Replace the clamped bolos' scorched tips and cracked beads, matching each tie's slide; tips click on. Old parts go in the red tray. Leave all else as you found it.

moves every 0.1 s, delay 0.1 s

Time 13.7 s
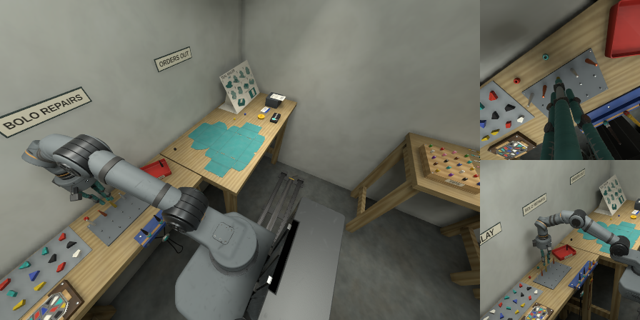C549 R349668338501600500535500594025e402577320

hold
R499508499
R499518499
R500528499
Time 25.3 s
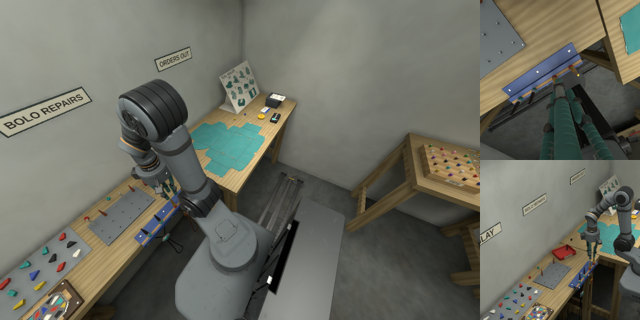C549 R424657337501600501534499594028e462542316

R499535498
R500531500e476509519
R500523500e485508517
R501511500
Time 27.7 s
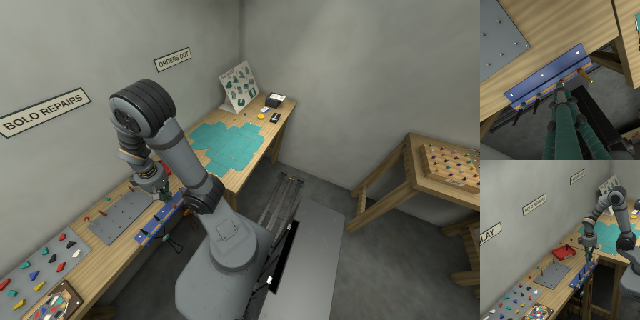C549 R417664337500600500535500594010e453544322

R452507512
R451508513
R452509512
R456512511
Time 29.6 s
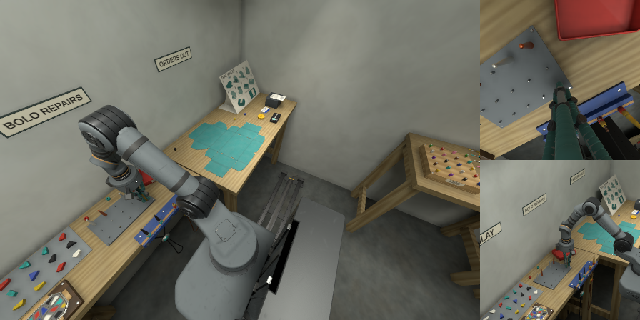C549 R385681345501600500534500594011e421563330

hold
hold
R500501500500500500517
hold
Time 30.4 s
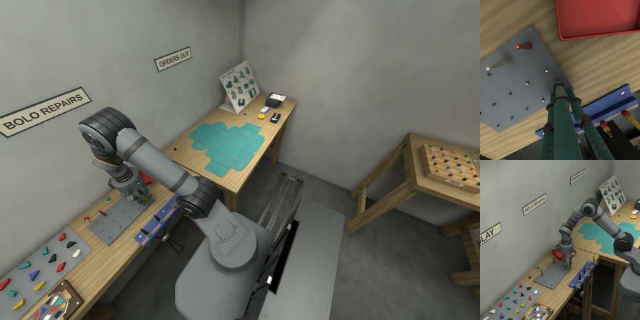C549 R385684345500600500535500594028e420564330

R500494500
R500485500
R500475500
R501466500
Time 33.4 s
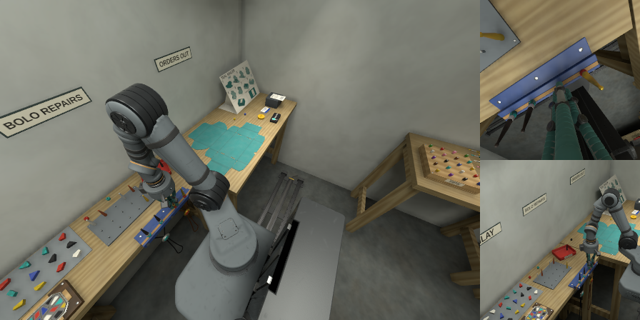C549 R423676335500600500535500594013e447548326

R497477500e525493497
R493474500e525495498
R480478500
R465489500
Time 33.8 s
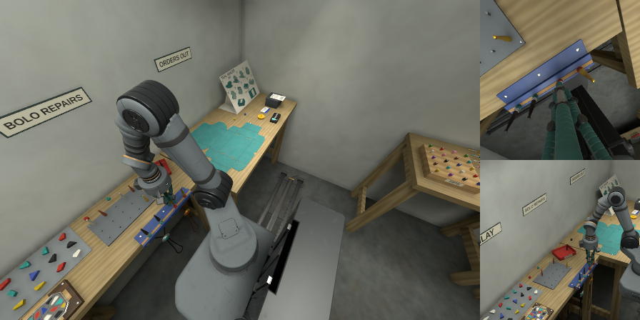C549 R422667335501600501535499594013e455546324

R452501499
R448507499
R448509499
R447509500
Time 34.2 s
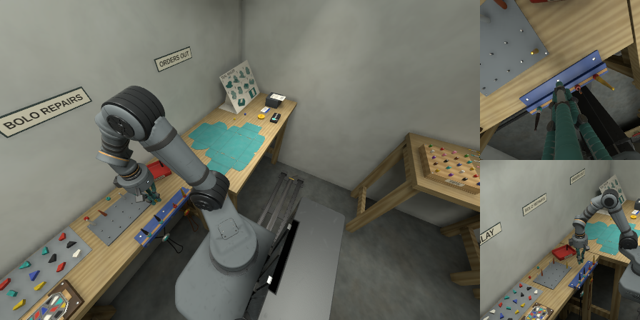C549 R404665335502600500535500594013e444550324

R450511500
R456514499
R468516500
R484517500
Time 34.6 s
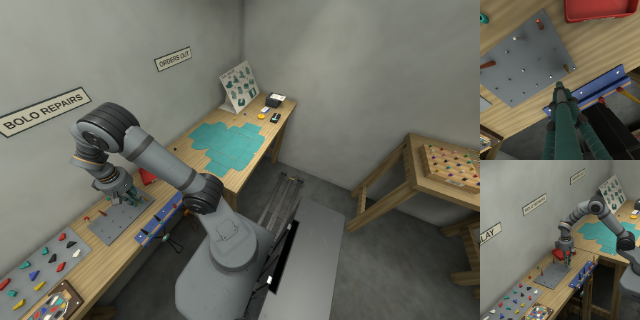C549 R383671334502600500535500594013e426559324

R496513501
R500506501
hold
hold
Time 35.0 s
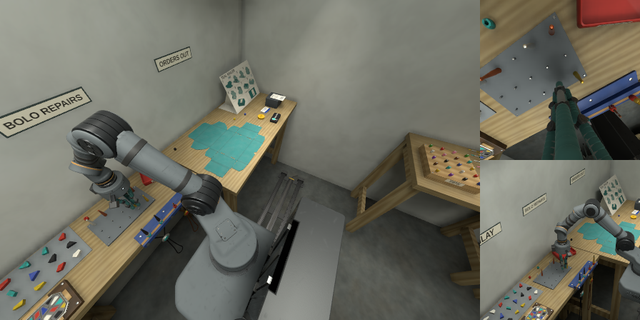C549 R378676335500600500535500594013e421563324

hold
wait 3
R501509499
R501517499
R500519499
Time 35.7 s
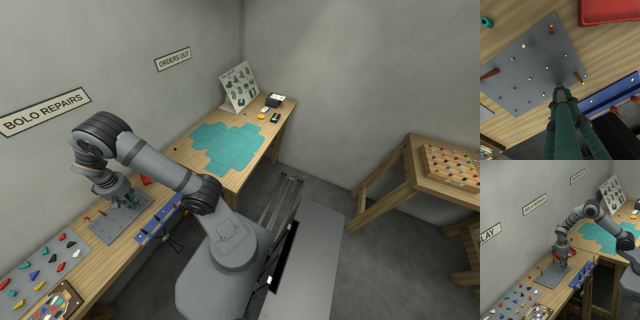C549 R379679334501600500534500594013e421563324

R500516500
R500509500
hold
hold
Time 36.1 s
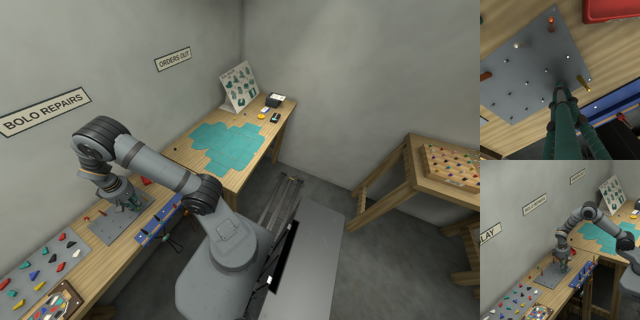C549 R378684334500600500534500594013e418567325

R500500500500500500515
hold
hold
hold
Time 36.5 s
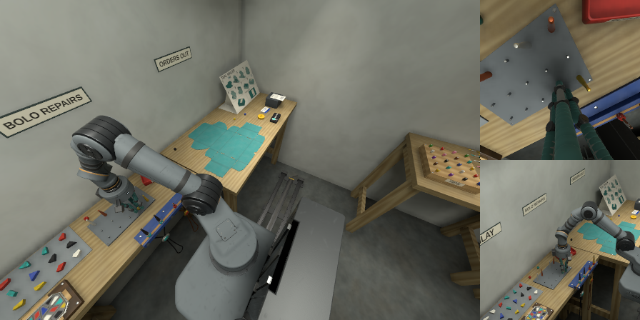C549 R379684334500600500534500594021e418567325

hold
hold
R500496500
R500487500
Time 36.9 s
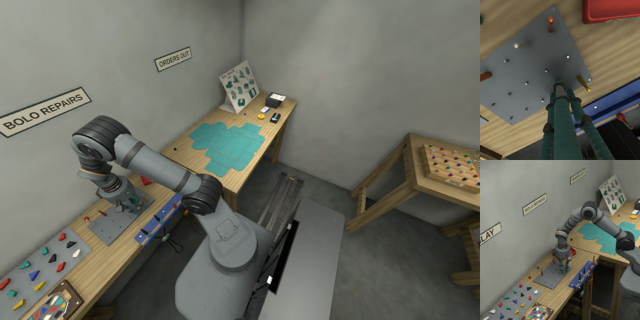C549 R379684334500600500535500594028e418567325

R507479500
R519474500
R532476501
R542481501
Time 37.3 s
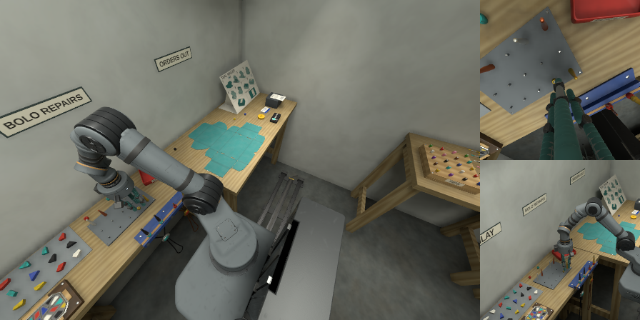C549 R384674334500600501534500594028e424560324

R547485501
R548487501
R548489501
R549490501
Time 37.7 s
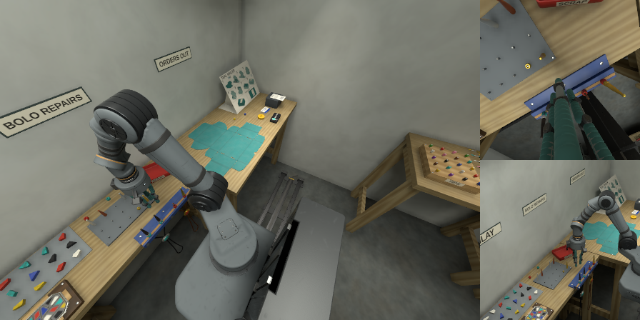C549 R404667335499600501534500594028e441551324

R544495501
R536504501
R523515501
R510527500e487511510
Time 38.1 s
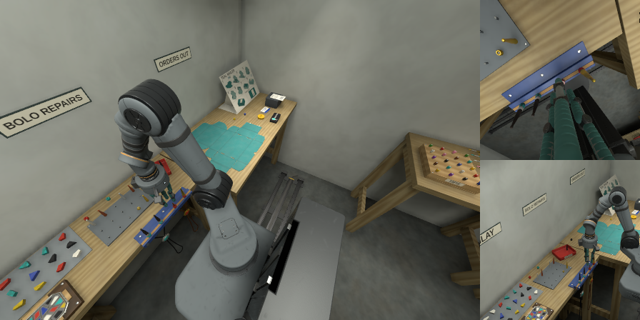C549 R421667335499600501534500594028e455545324

R502530500e483518512
R500524500
R500515500
hold
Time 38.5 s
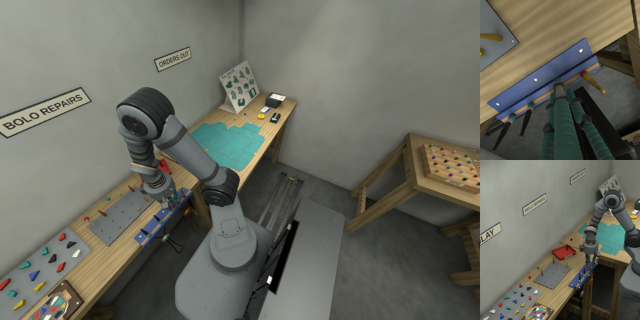C549 R423678335501600500535499594028e449551328

hold
hold
hold
hold
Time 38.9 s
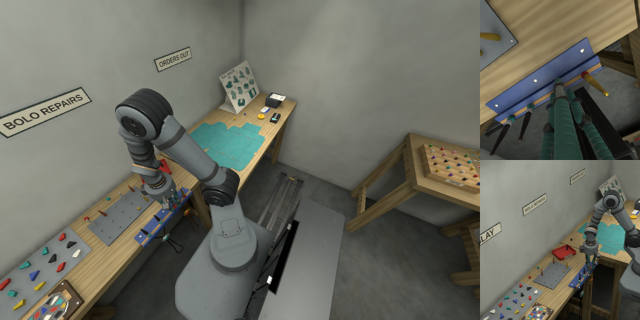C549 R423679335500600500535500594028e448552328

R500500500500500500484
R500500500
hold
hold
hold
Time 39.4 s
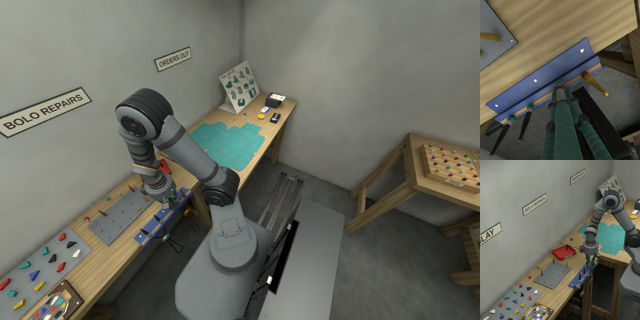C549 R423679335500600500535500594017e448552329

hold
R500499500
R500491500
R500480500
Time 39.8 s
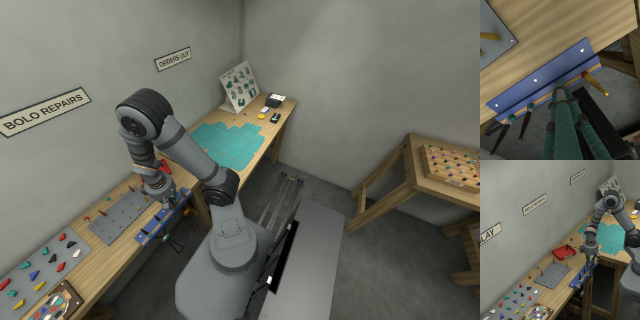C549 R423679335500600500535500594016e449552328

R499471501
R498467503
R491472511
R482481521
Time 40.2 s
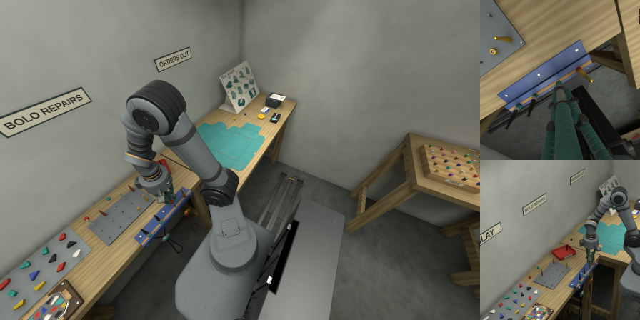C549 R422666336500600500535500594016e458547327

R473491531
R469498537
R468501539
R467502539
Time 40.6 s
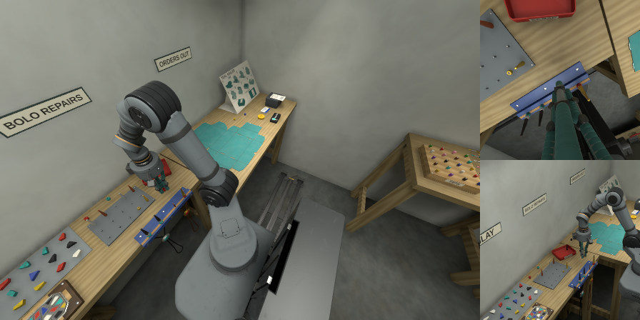C549 R411662350501600499535500594016e453549331

R467503539
R467503539
R467502539
R467502539
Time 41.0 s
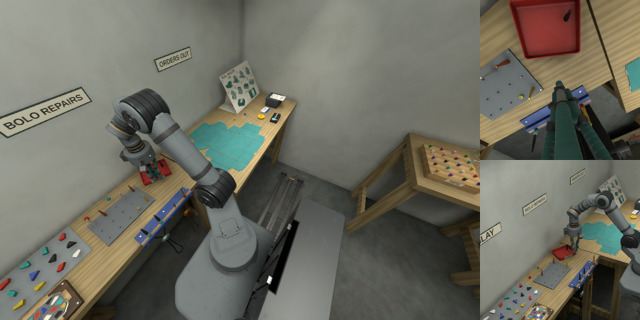C549 R397664367501600499534500594016e441558341

R467503539
R466503539
R467504539
R470505535
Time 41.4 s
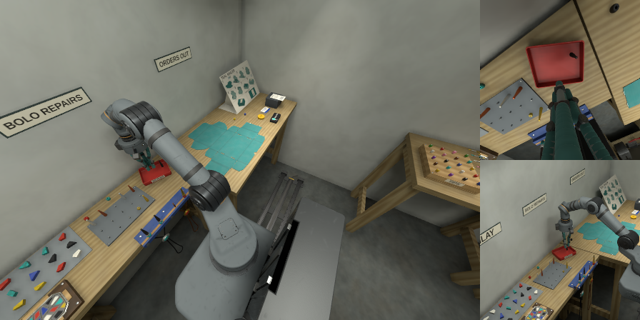C549 R382665384501600499534500594016e429571350

R479508524
R488511513
R495507506501500501500
R498502502
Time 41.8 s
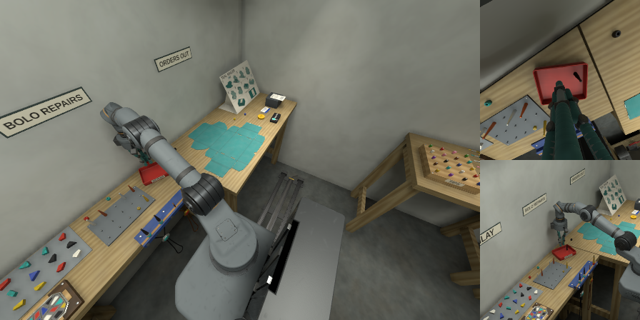C549 R375669393501600500534500594016e420586355

hold
hold
R500510500
R500521500
R500529501
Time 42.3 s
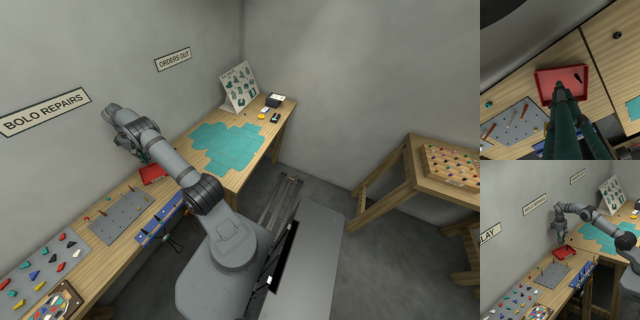C549 R375670393500600500534500594016e420588356

R499531501
R500526500
R499517500
R500507500
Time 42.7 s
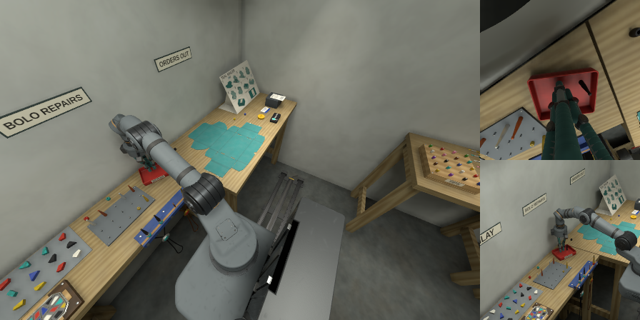C549 R375683393501600500535500594016e419593357

R500503500
hold
hold
hold
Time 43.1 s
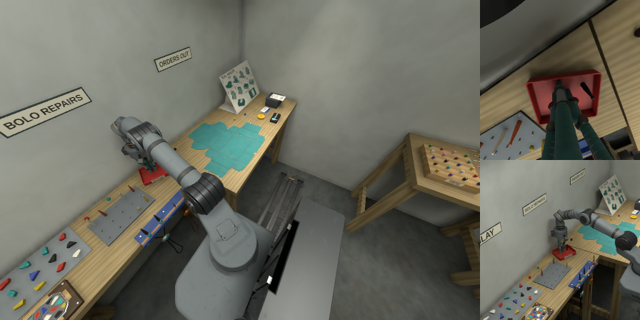C549 R375685393500600500535500594016e418594357

hold
R500500500500500500510
R500500500500500500509
hold
hold
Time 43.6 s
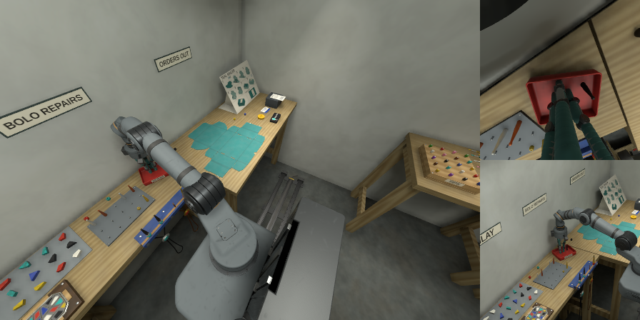C549 R375685393500600500534500594024e419594357

R500495500
R500485500
R496476495500500500503
R490470486500500501500
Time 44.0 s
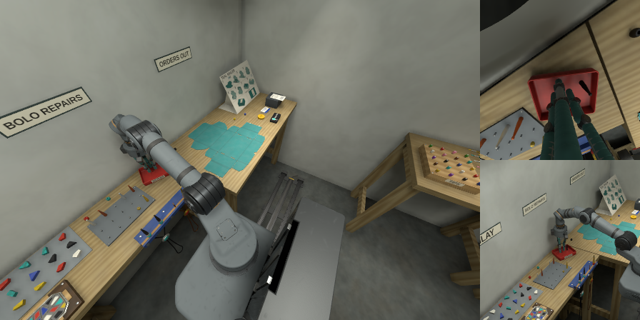C549 R375680393500600500535500594025e419592357

R483473474501500502500
R476482465501500502500
R472491460500500502500
R469498458500500502500
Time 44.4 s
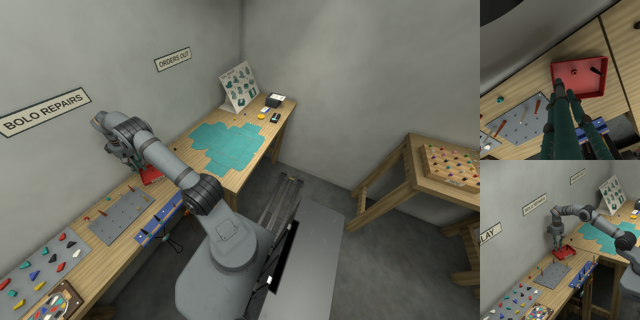C549 R366670381497600501535500594028e417584350

R470502458500500502500
R470503458501500503500
R470503458501500504500
R470503458501500504500
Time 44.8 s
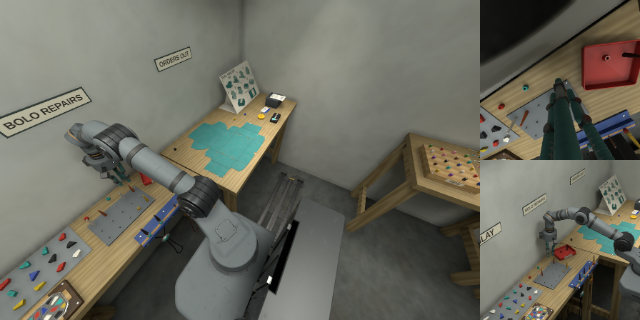C549 R352671362493600502535500594028e410582338

R470504458500500503500
R469504457500500503500
R469504458501500503500
R470503458501500503500
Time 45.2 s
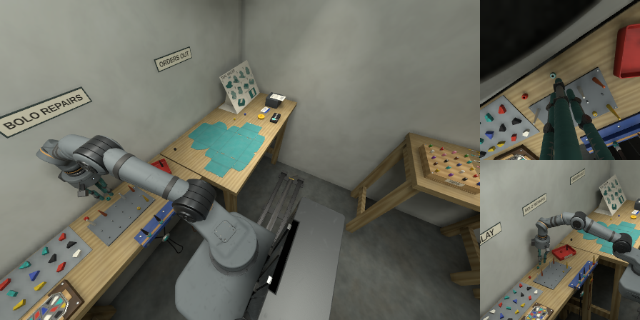C549 R339673344489599503535501594028e404584327

R470504459500500503500e486516475
R471505461500500503500
R476508469501499503500
R483511480501499503500
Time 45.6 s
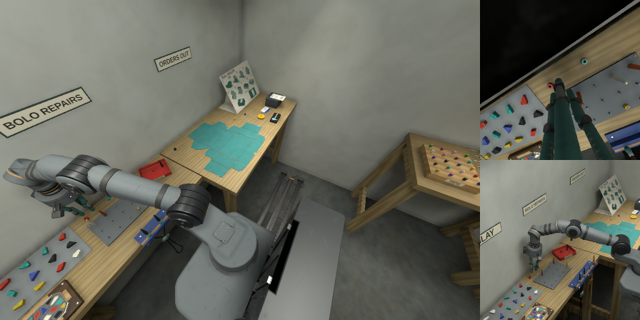C549 R326675326485599504535502594028e396590315

R491510491500500502500
R497504499
hold
hold
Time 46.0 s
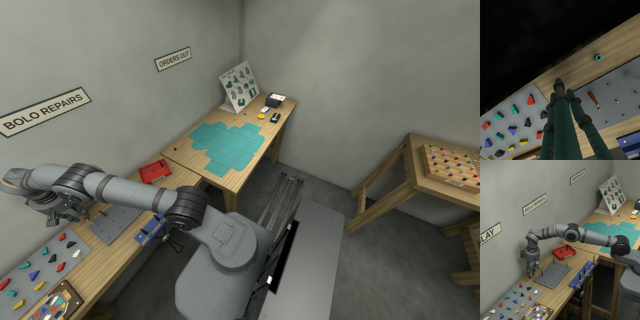C549 R323678322483598504535502594028e393594311

hold
hold
hold
R499508500
R498515499
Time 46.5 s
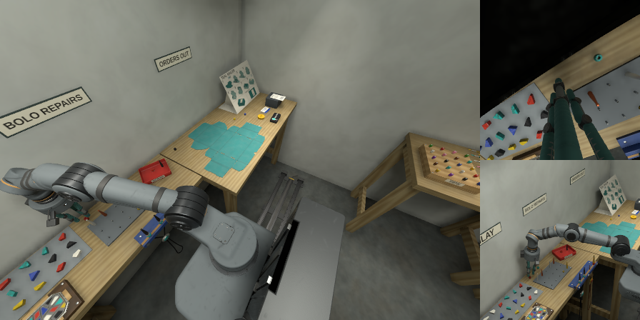C549 R323678322483598504534502594028e393594311

R497517499
R497514500
R499508501
hold
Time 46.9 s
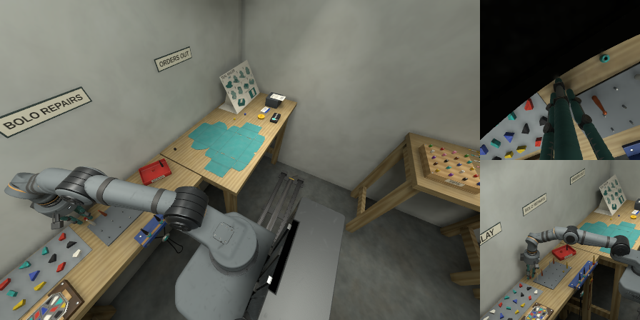C549 R322684322483598504534502594028e392599311

hold
R500500500500500500484
hold
hold
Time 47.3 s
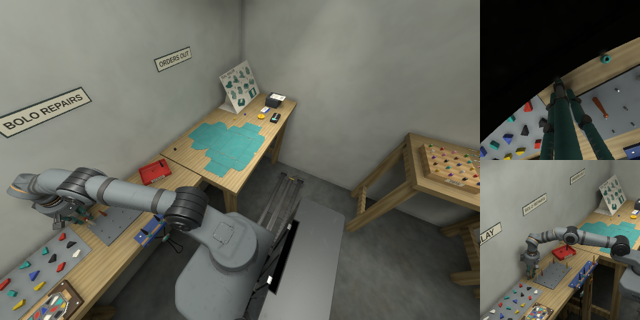C549 R322685322483598504534502594028e392599311

hold
hold
hold
hold
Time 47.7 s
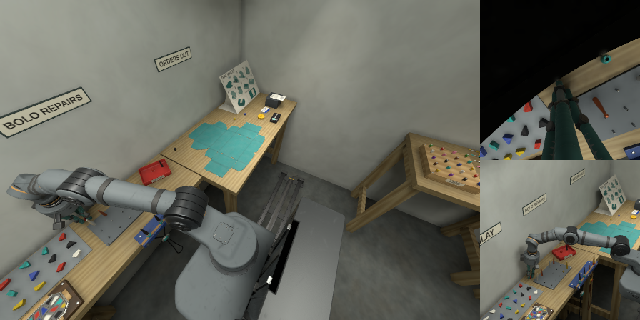C549 R322685322483598504534502594016e392599311

hold
R502490500
R506479500
R517469500
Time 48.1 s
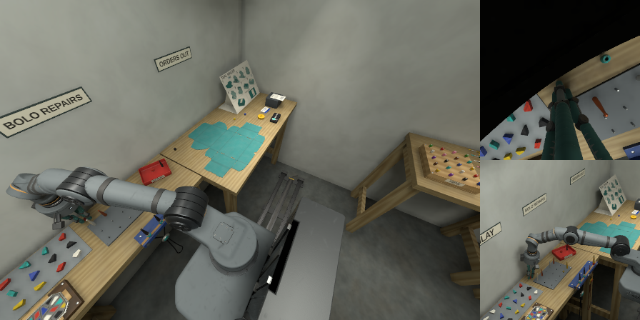C549 R322684322483598504534502594016e392598311

R528465501
R538467504
R544473505
R547480505
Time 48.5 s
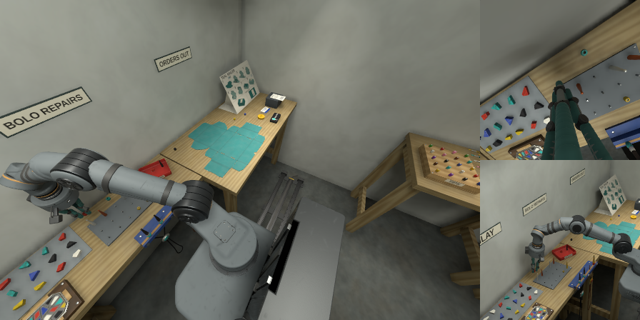C549 R333670323482598505534502594016e403580314

R550484506
R551487506
R551489506500500498500
R551492507
